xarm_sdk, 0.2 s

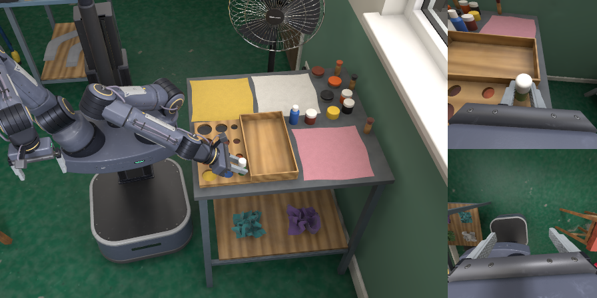R 396 -205 216, 0 0 -100, 0 -100 0, 110. L 389 415 48, 11 81 -58, 99 -13 0, 27. Base. Camera 1289 149 1238, -64 14 -76, 23 97 -1
right.set_servo_cartesian([395.8, -204.7, 216.2, -180.0, 0.1, 0.0])
right.set_gripper_position(850)
left.set_servo_cartesian([388.9, 415.1, 47.7, -180.0, -54.4, 82.3])
left.set_gripper_position(210)
base.move(0.0, 0.0, 0.0)

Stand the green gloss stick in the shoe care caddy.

right.set_servo_cartesian([396.0, -204.7, 216.1, -180.0, 0.1, 0.0])
left.set_servo_cartesian([389.0, 414.9, 46.0, -180.0, -54.4, 82.2])
left.set_gripper_position(184)
